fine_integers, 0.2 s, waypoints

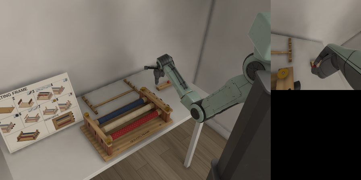R 635 319 957, 1 1 -100, 100 0 1, 0, tips 19 43 148, 21 72 150, 8 53 78, -13 50 70. Base. Camera -599 398 1871, 77 4 -63, 8 -100 4
63483,31871,95670,22136,22219,247,24,1928,4317,14822,2115,7217,15001,832,5285,7773,-1341,5012,6952,0,0,0

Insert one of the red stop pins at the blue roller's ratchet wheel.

59165,33866,97858,22159,22279,70,47,2116,5658,14363,2328,5816,14561,830,5386,7536,-1340,5075,6816,2,0,0
